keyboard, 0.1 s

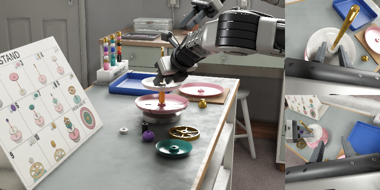R 148 214 1492, -71 64 -29, -37 0 93, 46. L 60 361 1312, -38 65 66, 87 0 50, 32. Base. Camera 484, 0 30 96, 100 0 0

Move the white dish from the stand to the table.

L> x20
